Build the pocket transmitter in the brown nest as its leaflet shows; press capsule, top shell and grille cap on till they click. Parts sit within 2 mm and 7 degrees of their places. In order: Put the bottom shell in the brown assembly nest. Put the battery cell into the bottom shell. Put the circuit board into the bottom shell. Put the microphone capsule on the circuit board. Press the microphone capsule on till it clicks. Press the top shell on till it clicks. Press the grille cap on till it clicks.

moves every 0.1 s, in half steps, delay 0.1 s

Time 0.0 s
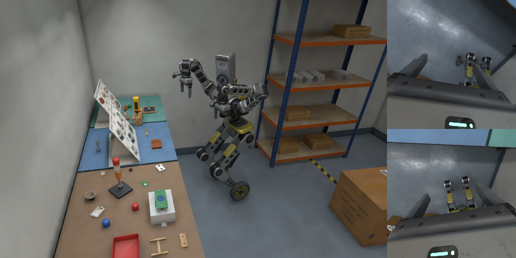C530 R493675681500600500454500589110e507641748 L549686596500600500453500589110e613647626

hold
R500496500 L500496500
R500490500e500490500 L500490500e500490500
R500480500e500476500 L500480500e500478500
R500468500e498466501 L500470500e502468499
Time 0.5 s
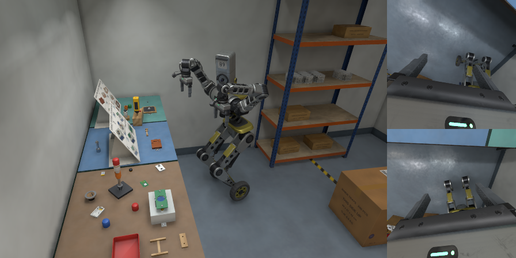C530 R493672681500600500454500589110e508638748 L549684596500600500454500589110e612645626

R500460500e500460500 L500460500e500460500
R500452500e501458497 L500452500e498456501
R500448500e503458496 L500448500e496456502
R500454500e501460497 L500454500e498458501
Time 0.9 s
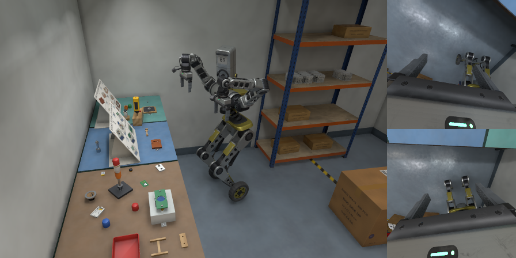C530 R493662681500600500454500589110e508629748 L549673596500600500454500589110e612635626

R500460500e500460500 L500460500e500460500
R500460500e500460500 L500460500e500460500
R500458500e500460500 L500458500e500458500
R500460500e500458500 L500460500e500460500
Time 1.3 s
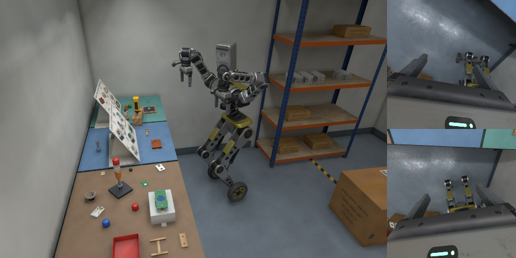C530 R493652681500600500454500589110e508620748 L549664596500600500454500589110e612626626

R500460500e500460500 L500460500e500460500
R500462500e500460500 L500462500e500460500
R500462500e500460500 L500460500e500460500
R500460500e500460500 L500460500e500460500
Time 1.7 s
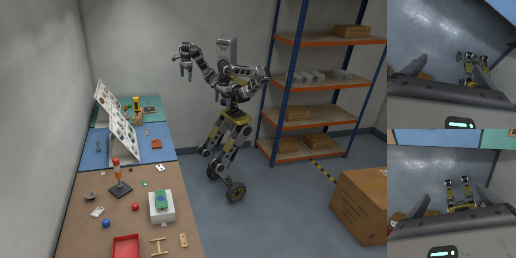C530 R493644681500600500454500589110e508611748 L549655596500600500454500589110e612618626

R500460500e500460500 L500462500e500460500
R500462500e500460500 L500462500e500460500
R500460500e500460500 L500460500e500460500
R500460500e500460500 L500460500e500460500
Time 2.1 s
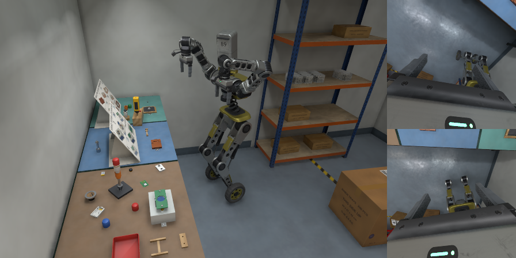C530 R493635681500600500454500589110e508602748 L549646596500600500453500589110e612609626

R500462500e498460501 L500462500e500460500
R500460500e500460500 L500460500e500460500
R500460500e500460500 L500460500e500460500
R500464500e498460501 L500464500e502462499
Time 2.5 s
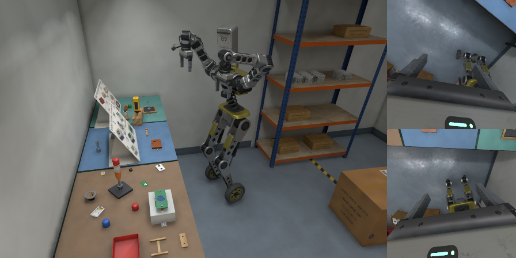C530 R493626681500600500454500589110e508594748 L549637596500600500453500589110e612600626

R500472500e497460504 L500472500e503464496
R500482500e497470504 L500482500e503474496
R500492500 L500492500
hold
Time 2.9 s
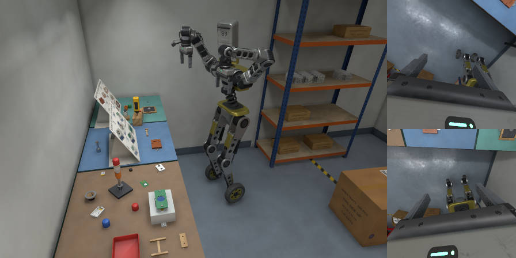C530 R493622681500600500454500589110e507587749 L549633596500600500453500589110e613594626

hold
hold
hold
R500498500
B501500507
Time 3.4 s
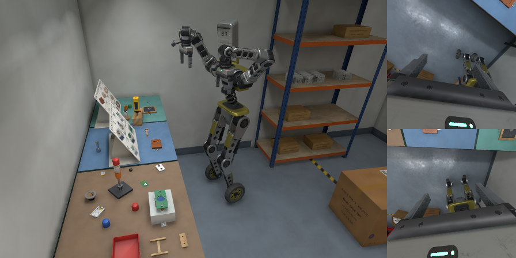C530 R493622681500600500454500589110e507588748 L549633596500600500454500589110e613594626

B502500519
B503500533
L504500498 B505500546
R502500499 B506500557
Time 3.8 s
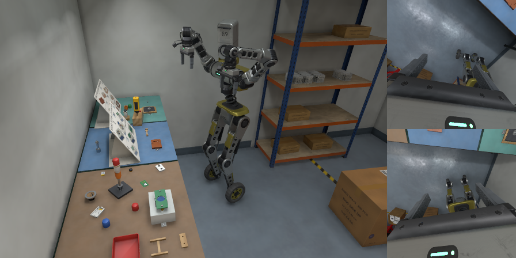C530 R497622672500600500446500584110e505588741 L560633593500600500445500584110e621594629

R501500497 B507501565
B507501570
L502500499 B508500572
B507500571
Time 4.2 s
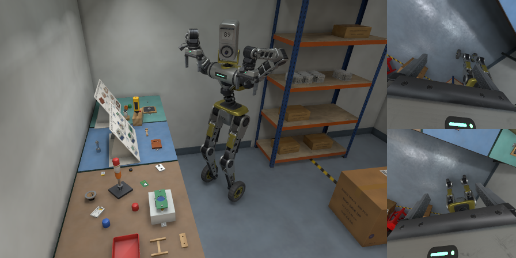C530 R508622654500600500429500571110e502588722 L587633590500600500429500570110e639595637

B507501567
B506501559
B505500549
B504500537
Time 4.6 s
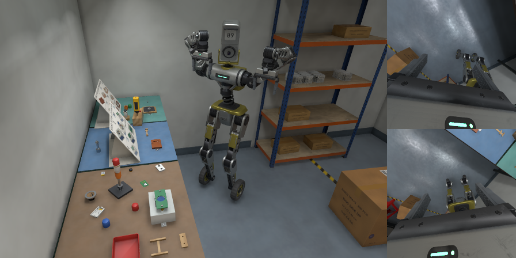C530 R522622640500600500417500556110e503588707 L611633592500600500417500556110e653595648

L496498502 B502500523
R498500501 B501500510
L497500499 B505500506
B512500511
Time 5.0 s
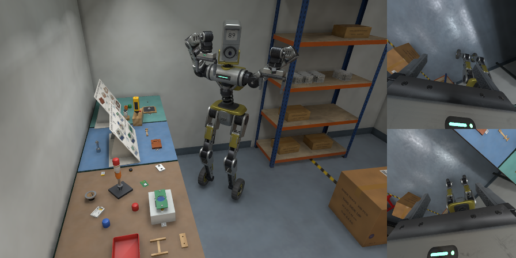C530 R525622637500600500415500552110e503588702 L616633593500600500415500552110e656594651

B521500521
B529501531
B537501539
L502500499 B544502546
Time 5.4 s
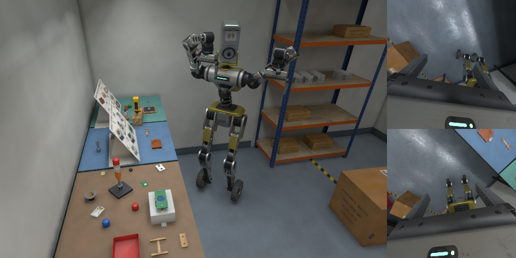C530 R527622622500600500411500545110e499588685 L622633586500600500410500545110e656594648

B551502553
R501500497 B556503559
B561504563
L502502499 B564504567
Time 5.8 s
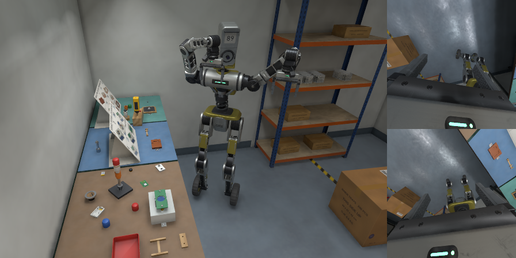C530 R534622594500600500404500528110e496588651 L634633575500600500404500528110e657594641

B566504570
R502500499 B568505572
B569505572
B568505571
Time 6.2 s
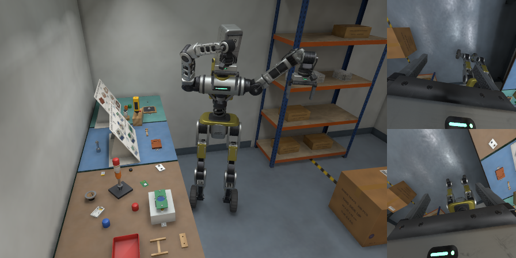C530 R551622561500600500400500507110e501588608 L653633564500600500400500506110e661595634

B566504570
B563504567
B559503563
B555503557
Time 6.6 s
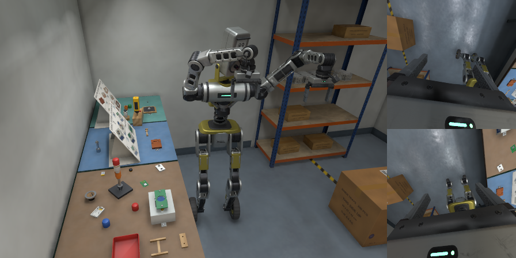C530 R573622534500600500401500486110e515588570 L672633558500600500401500486110e665595629

B549502551
B543502545
B536501538
B528501529
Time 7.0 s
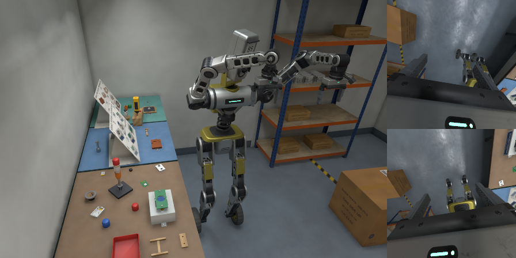C530 R592622518500600500404500472110e528588546 L686633556500600500404500472110e669595625

R496500502 L498498501 B519501520
L498498501 B511500512
L498498501 B505500503
R498498501 B506500492
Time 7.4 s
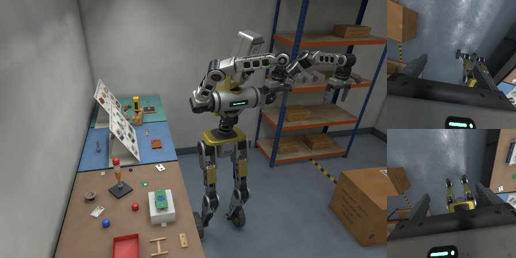C530 R597622514500600500405500468110e533588539 L690633556500600500405500468110e670594623

B513499482
B522499472
B531499463
R498502496 L499502494 B538499454
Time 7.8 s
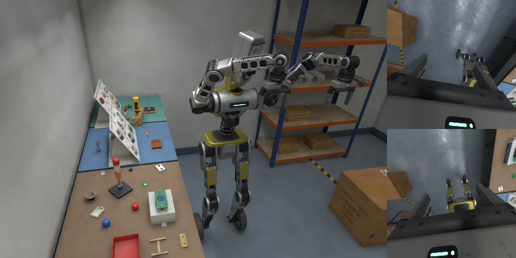C530 R592622503500600500403500476110e529588533 L687633538500600500403500476110e673594606

B544498446
B549497438
B554496432
B558496428
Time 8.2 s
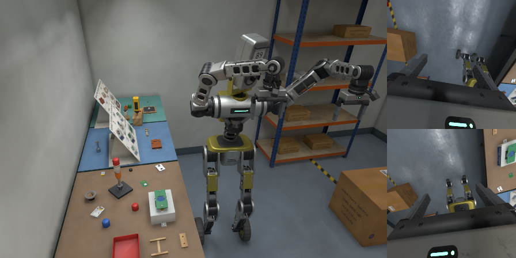C530 R576622479500600500400500494110e520588519 L677633494500600500400500494110e676594564

B560496425
R497500499 B561496422
B562495421
B562495422
